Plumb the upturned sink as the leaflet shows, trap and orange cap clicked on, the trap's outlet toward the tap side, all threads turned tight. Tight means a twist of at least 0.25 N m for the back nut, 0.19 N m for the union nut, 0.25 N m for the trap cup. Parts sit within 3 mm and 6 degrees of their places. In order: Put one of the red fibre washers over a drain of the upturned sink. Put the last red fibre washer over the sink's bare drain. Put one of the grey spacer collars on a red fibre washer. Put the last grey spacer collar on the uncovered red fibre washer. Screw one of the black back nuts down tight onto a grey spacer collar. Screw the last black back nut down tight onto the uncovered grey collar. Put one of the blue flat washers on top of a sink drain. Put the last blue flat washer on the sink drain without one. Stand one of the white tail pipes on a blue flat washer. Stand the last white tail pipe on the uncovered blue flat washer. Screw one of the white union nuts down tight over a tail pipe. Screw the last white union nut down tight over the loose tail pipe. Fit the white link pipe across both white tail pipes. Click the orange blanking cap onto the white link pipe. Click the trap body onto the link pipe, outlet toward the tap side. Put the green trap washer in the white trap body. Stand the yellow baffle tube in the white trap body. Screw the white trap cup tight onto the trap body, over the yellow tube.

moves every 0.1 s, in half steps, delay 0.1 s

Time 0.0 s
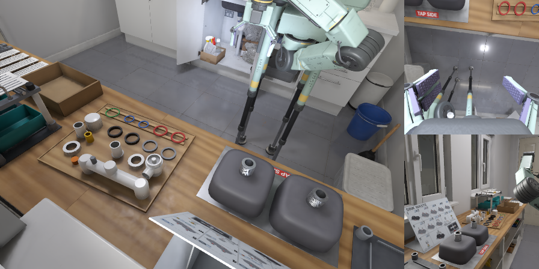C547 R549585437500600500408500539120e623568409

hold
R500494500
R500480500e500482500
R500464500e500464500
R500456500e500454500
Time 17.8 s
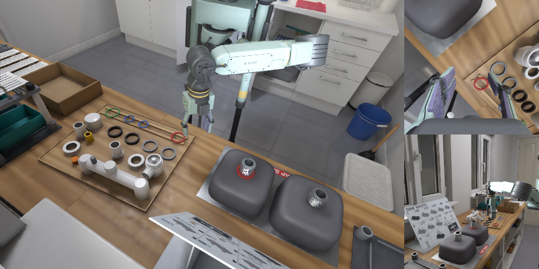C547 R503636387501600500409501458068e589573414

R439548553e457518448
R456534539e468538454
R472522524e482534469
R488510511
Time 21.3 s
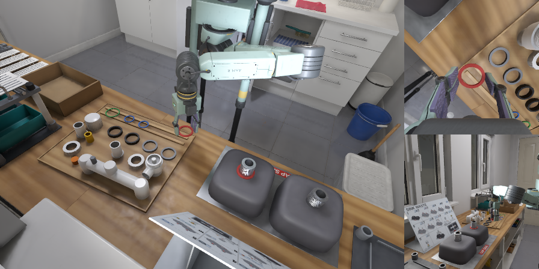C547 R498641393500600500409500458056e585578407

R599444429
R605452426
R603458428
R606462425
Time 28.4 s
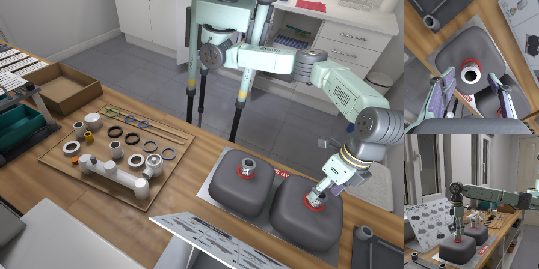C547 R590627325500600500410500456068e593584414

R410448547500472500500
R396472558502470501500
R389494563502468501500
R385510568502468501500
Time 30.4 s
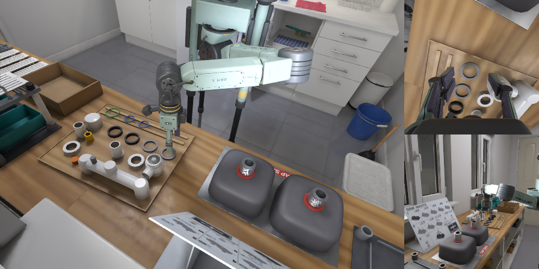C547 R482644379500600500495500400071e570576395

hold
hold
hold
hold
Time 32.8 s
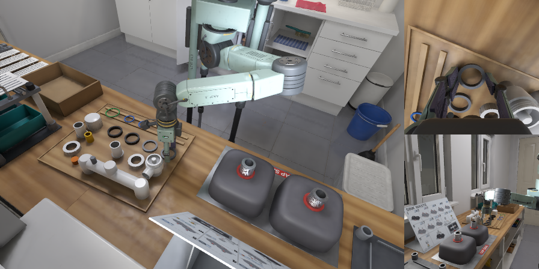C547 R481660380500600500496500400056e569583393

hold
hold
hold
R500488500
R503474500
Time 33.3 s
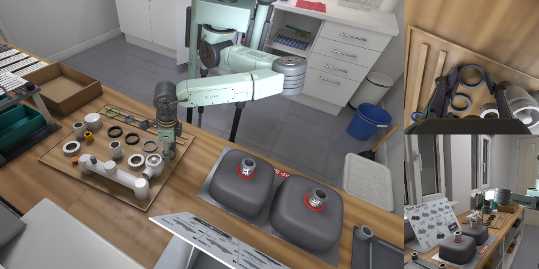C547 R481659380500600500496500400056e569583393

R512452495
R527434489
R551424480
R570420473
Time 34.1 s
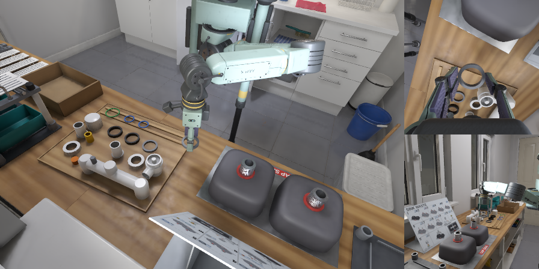C547 R506631370499600500496500400056e587574411

R600452451
R602458448
R603474446
R601488446
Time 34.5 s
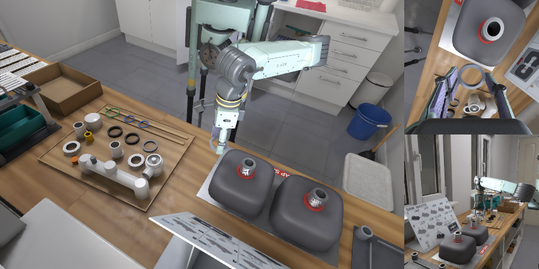C547 R525622360499600500496500400056e593574418

R588506452
R573518460
R549520473
R531516485
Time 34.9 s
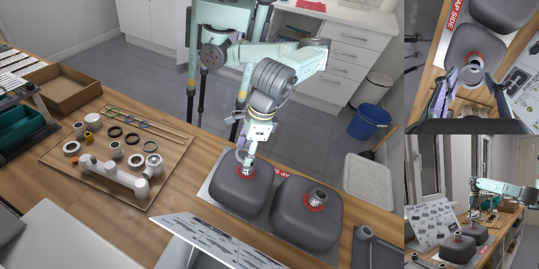C547 R543624351499600500496500400056e597579422

R514508493
hold
hold
hold
hold
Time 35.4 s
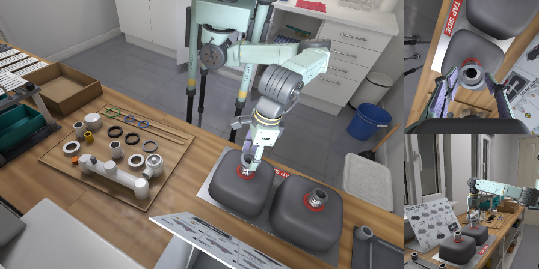C547 R545625350500600500496500400056e597579422

R498508499
R497516500
R499518502
R500514500
R500512500
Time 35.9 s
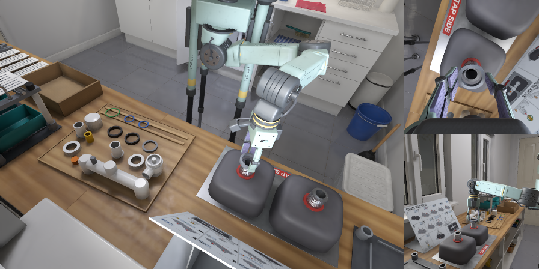C547 R545628350500600500496500400056e598580422

R500512500
hold
hold
hold
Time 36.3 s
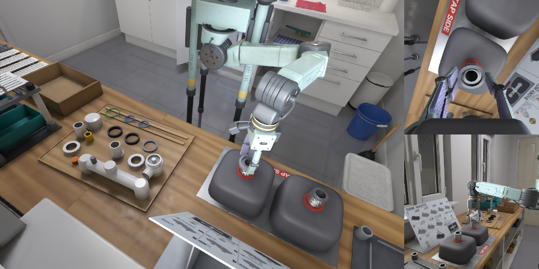C547 R545630350500600500496500400056e598581422

R500512500
R500522500
R500530500
R500536500
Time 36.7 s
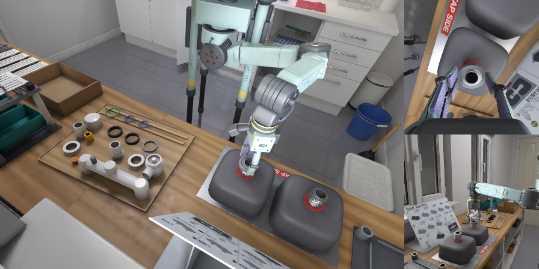C547 R545632350500600500496500400056e598582422

R500528500
R500518500
R500514500
R500512500
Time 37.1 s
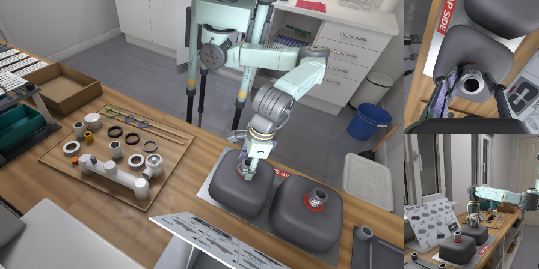C547 R545638350500600500496500400056e599585422

hold
hold
R500502500
hold
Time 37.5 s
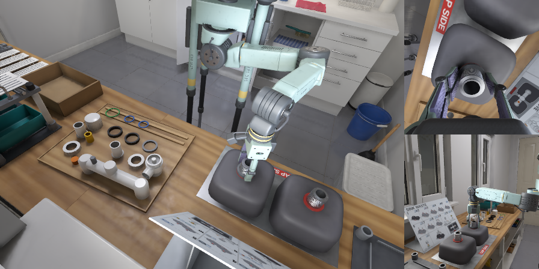C547 R545639350500600500496500400056e599586422

hold
R500502500500500500512
hold
hold
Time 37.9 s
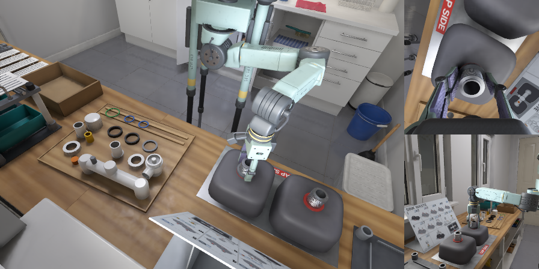C547 R545640350499600500496500400061e599586422

hold
hold
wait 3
R500488500
R500472500
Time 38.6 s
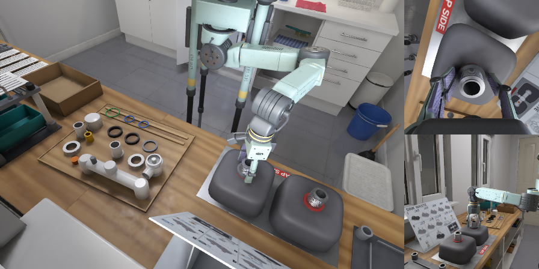C547 R545640350500600500496500400068e599586422

R500450500
R496436502
R484426507
R465426517
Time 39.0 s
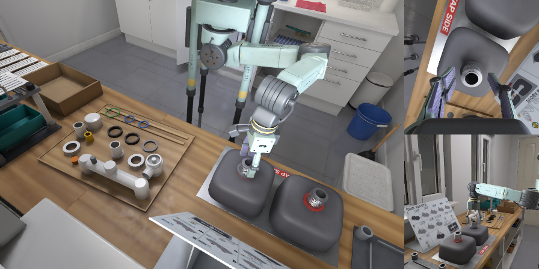C547 R544628350499600500496500400068e597579422

R433442535
R405464553
R392488563
R390508564
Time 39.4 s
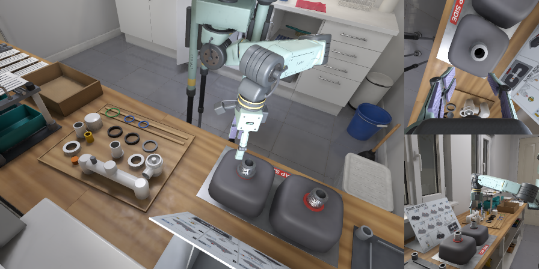C547 R532618357500600499496499400068e594574420

R392524563
R394534563
R394544560e459504449
R396550558e451528435
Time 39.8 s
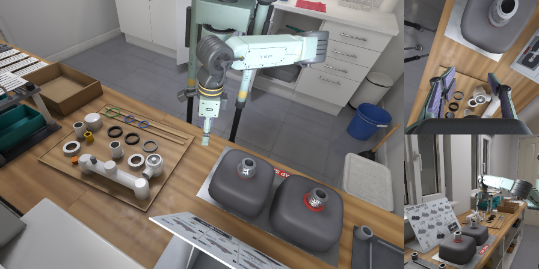C547 R509622371500600499496499400068e587570414

R395558555e440528431
R399562548e432516437
R398566542
R398568537
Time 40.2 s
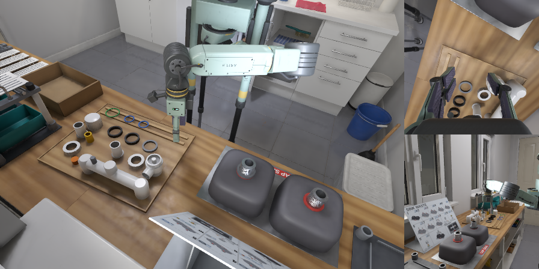C547 R487633382500600500496500400068e575574400

R410562523
R423552513
R445536506
R466522503
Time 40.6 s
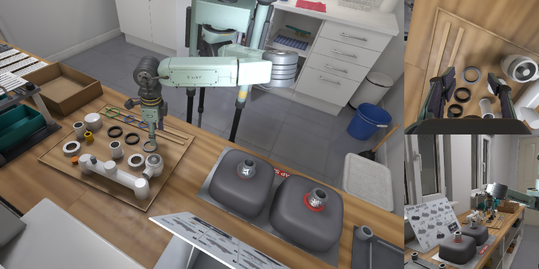C547 R467646388500600500496500400068e557576389

R486510498
hold
R501500498500500500500
hold
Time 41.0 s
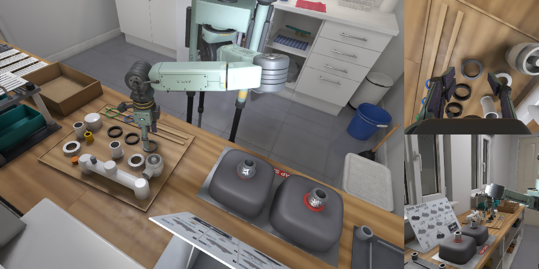C547 R463649388500600500496500400068e552578386

R500500500
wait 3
R500512500
R500524500
R498536499
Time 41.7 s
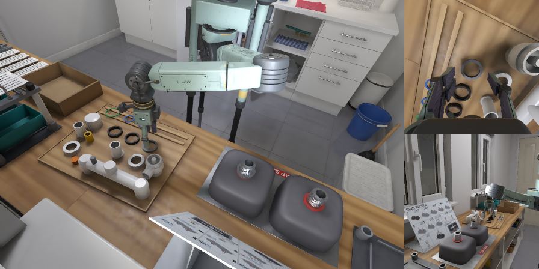C547 R463650388500600500496500400068e552578386

R498540499
R500536500
R499524502
R500512500
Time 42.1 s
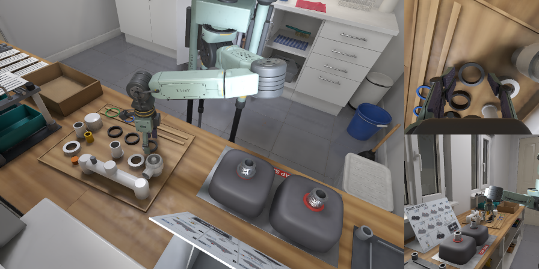C547 R462659388500600500496500400068e551582385

hold
hold
R500500500500500500484
hold
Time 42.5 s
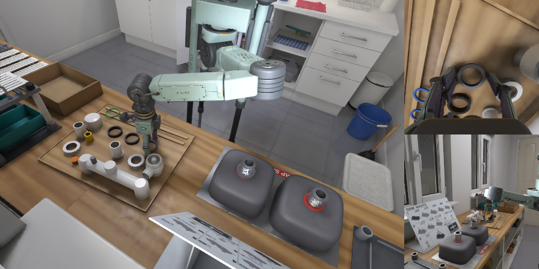C547 R462660388500600500496500400068e551582385

hold
hold
hold
hold
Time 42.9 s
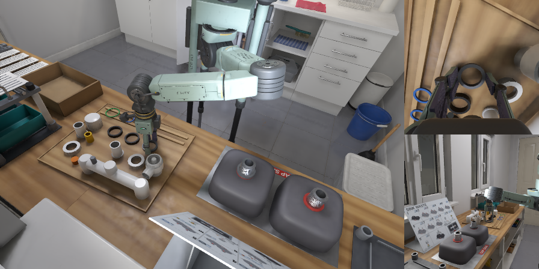C547 R462660388500600500496500400056e551582385

R500500500500500500494
hold
hold
hold
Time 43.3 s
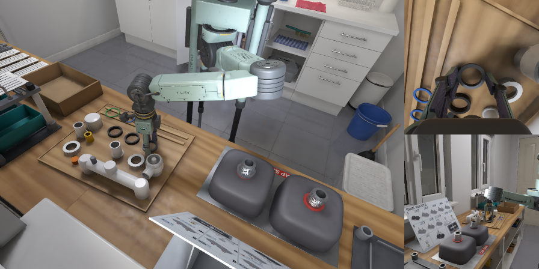C547 R462660388500600500496500400056e551582385

hold
R500488500
R503472500
R515450497
R535432493
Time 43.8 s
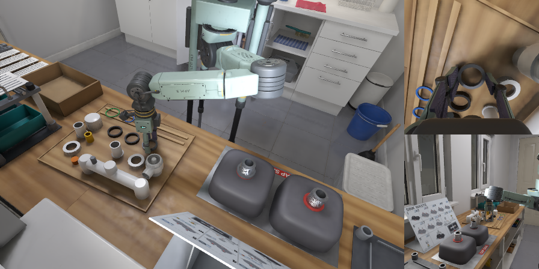C547 R463657388500600500496500400056e552581385

R561426484
R586428473
R599438466
R607444460
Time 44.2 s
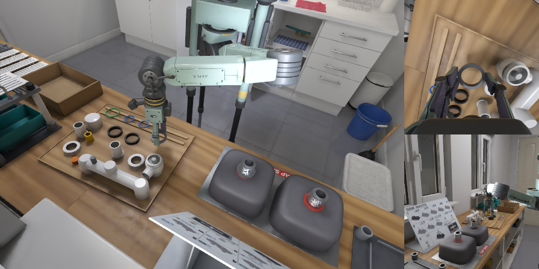C547 R477640384499600499496499400056e570574396

R608452456
R608460453
R608464450
R608466447
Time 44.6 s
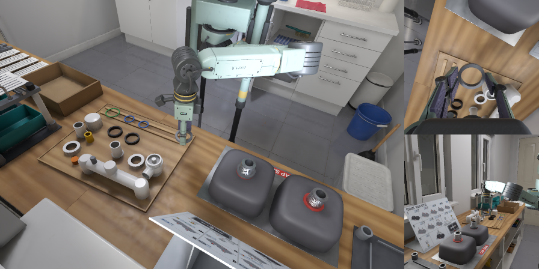C547 R498631376499600500496500400056e583575406

R609470443
R610472441
R609474443
R611476440
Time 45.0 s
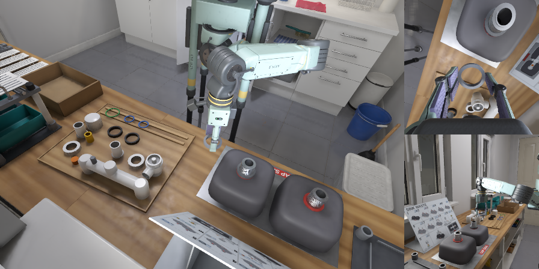C547 R524623363499600500496500400056e595577419

R607482439
R608484437
R608488437
R610492436
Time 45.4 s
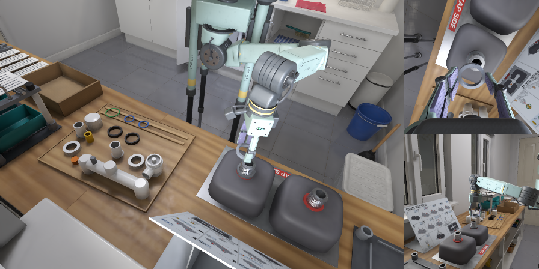C547 R544620352499600500496500400056e597579422

R607498436e494488498
R608504434e490482494
R610510436
R607518439
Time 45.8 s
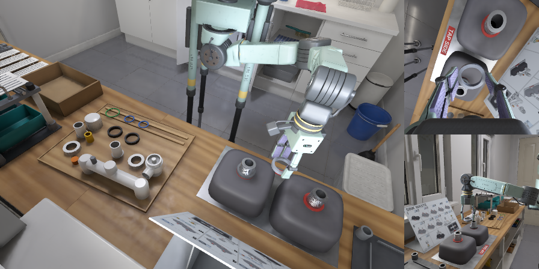C547 R570619337499600501496501400056e596578420

R593524446
R576528457
R551522470
R531518482
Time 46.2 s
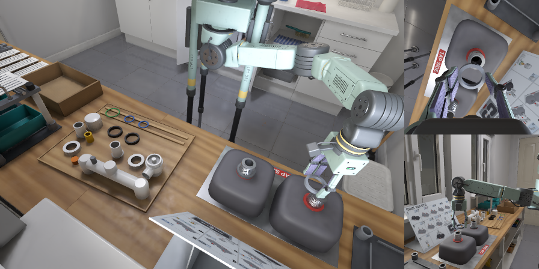C547 R587623327499600500496500400056e593581415

R513510490
hold
hold
hold
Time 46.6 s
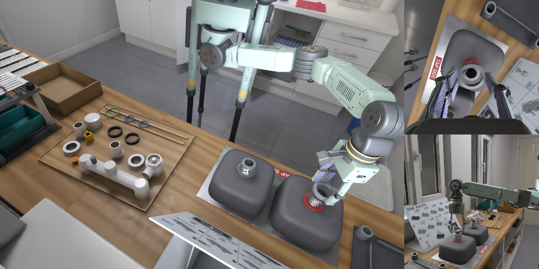C547 R591625325500600500496500400056e593582414

hold
R500508500
R499514502
R499516502
R498514499
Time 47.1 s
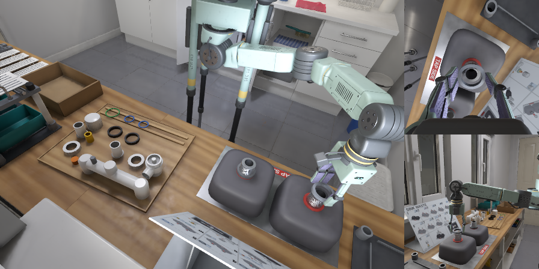C547 R591627325500600500496500400056e593583414

R498514499
R500512500
hold
R500502500
